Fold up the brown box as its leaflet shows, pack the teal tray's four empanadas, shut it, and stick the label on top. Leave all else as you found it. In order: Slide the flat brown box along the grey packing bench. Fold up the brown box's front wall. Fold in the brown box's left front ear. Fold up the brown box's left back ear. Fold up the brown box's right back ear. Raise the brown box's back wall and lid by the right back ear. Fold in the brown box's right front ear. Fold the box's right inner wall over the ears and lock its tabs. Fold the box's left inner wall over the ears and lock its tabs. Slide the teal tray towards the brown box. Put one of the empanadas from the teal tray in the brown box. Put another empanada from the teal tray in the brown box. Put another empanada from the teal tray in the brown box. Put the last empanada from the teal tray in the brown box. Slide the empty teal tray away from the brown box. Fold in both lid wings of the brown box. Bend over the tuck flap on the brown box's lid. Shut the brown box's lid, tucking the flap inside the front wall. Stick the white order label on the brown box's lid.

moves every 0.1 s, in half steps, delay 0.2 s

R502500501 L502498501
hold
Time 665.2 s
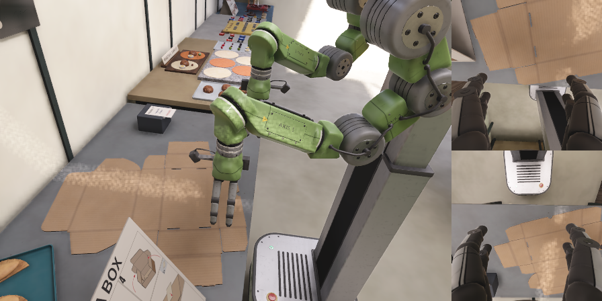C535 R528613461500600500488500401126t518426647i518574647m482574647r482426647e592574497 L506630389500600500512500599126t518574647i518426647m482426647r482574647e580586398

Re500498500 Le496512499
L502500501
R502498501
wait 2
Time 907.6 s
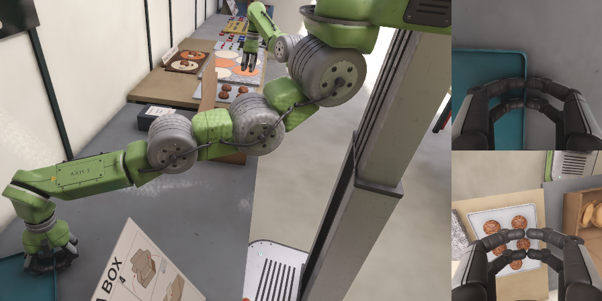C535 R532622592495599488476487404005t519488631i518509630m482510630r482490630e563574528 L402670364496600498589505545000t519505630i518490630m482490630r482505630e477581377

R498500502506472504500t500495501i500507500r500493500 L506440506500510502500t500503500i500498500m500498500r500503500e522504507
R500500502506470506500t500499500m500502500r500498500 L515426523498530504500t500510500i500492500m500492500r500511500e537516516
R502502502504470506500t500501499 L526432542498552504500t500515502i500487500m500487500r500516500
R500502504504470506500r500501500 L531444556498566502500t500515501i500487500m500487500r500516500
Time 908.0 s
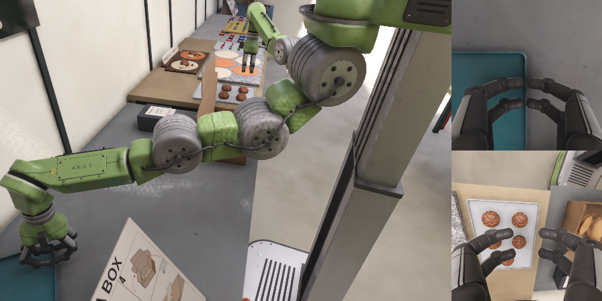C535 R531622592494599490494489401037t519473632i518526631m482526631r482474631e563576528 L402664365495600498591505542004t519508630i518488630m482488630r482507630e479582378

R498502504504470506500t500501499i500499500m500499500 L532454562498568502500i500492500m500492500
R498500504506472504500t500501499 L529458560500568502500i500497500m500498500
R500502502506472504500r500501500 L529462558500568502500
R500500500506472506500 L529462556500568502500
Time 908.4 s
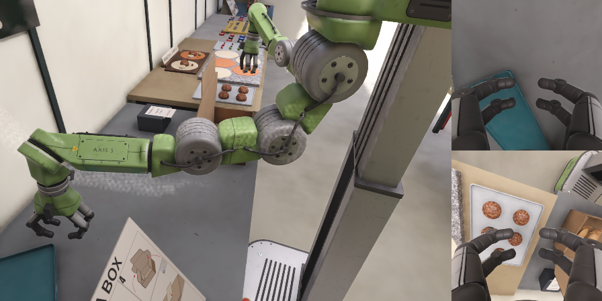C535 R531623593492599491516492402036t519474631i518526631m482526631r482474631e563578529 L407652375491600499600509503032t519523631i518475630m482475630r482523630e489586383

R500500500504470506500 L529462558498568504500
R498500502504470506500 L529462556498568504500
R498500502504470504500 L529464556500568502500
R498500502506472504500 L529462558500568502500
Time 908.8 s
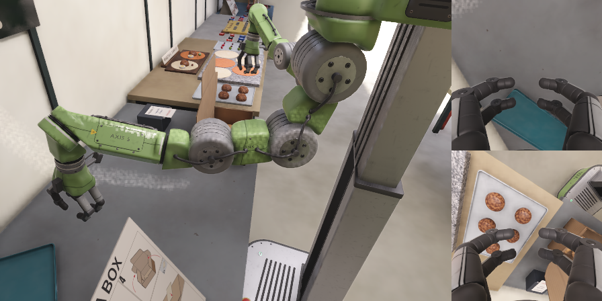C535 R530623594490599493536497407035t519474630i518525631m482526631r482475631e563580528 L412644387489599502589511456034t519525631i518475630m482475630r482525630e496589388

R498500502506472506500 L527462556500568502500
R498500502504470506500 L527462556498566502500
R500500502504472504500 L529462554498566502500
R500500500502482502500 L529462556500568504500
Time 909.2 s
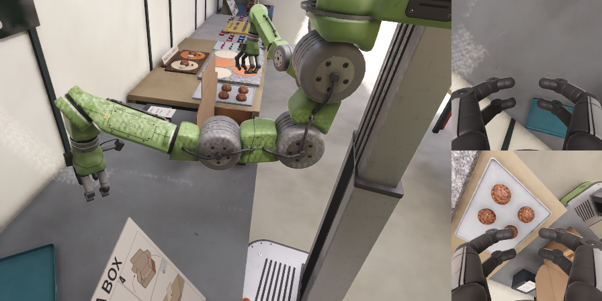C535 R529624595488599493555501416035t519474630i518525631m482526631r482475631e563582529 L418636399489599507559512420034t519525631i518475630m482475630r482525630e501589391

R502500498502494502500 L529464556500568504500
L527462556500566502500e499498518
L527462554500566502500e497492520
L525464550500562502500
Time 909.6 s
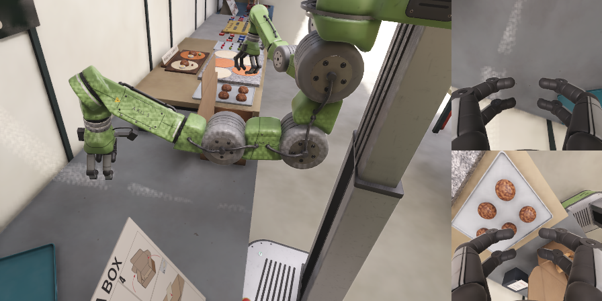C535 R529624595487599493565504424035t519474630i518525631m482526631r482475631e563583530 L424629411490599510514512402034t519525631i518475630m482475630r482525630e504588395

L521468543500554502500
L514482527500534502500
hold
hold
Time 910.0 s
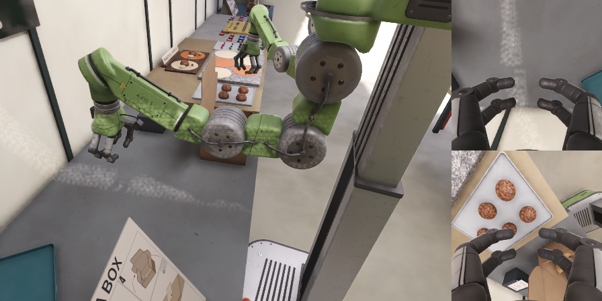C535 R529624595486599494565504424035t519474630i518525631m482526631r482475631e563584529 L429622422493599513471511405034t519525631i518475630m482475630r482525630e504586398

hold
hold
hold
R502498496 L502500496
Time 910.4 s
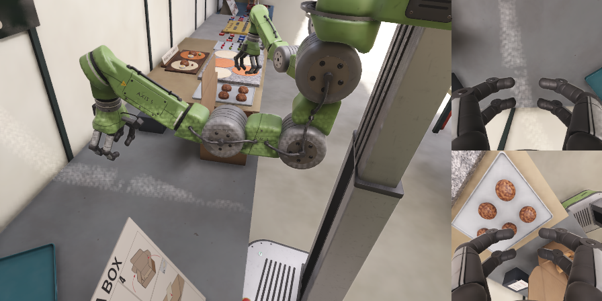C535 R529624595486599494565504424035t519474630i518525631m482526631r482475631e563584529 L429621423494599514466511407034t519525631i518475630m482475630r482525630e504586399

L500500494
hold
hold
hold
R500496498 L502498498
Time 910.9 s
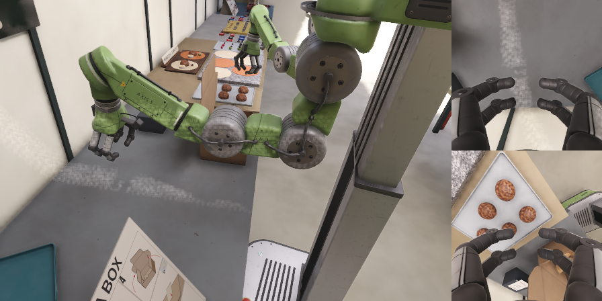C535 R529624595486599494565504424035t519474630i518525631m482526631r482475631e564584529 L429621423494599514466511407034t519525631i518475630m482475630r482525630e504586399

R502486498 L502488498
R502470496e498472502 L502472498e496474502
R502456496e498456500 L502458498e498458502
R500452498e498450502 L502452498e498452502
R502460496e498458502 L504460496e498458502
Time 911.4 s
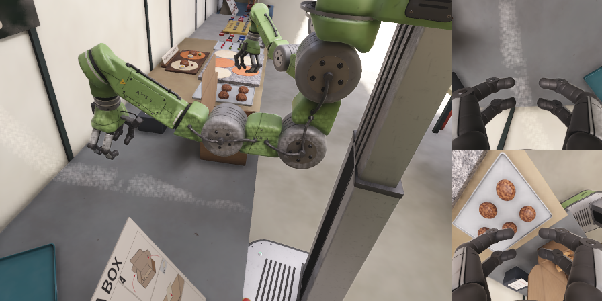C535 R529622595487599493565504424035t519474630i518525631m482526631r482475631e564581529 L429618423494599514466511407034t519525631i518475630m482475630r482525630e504584399

R502472498e498472502 L502474498
hold
R500498498 L500498498
hold
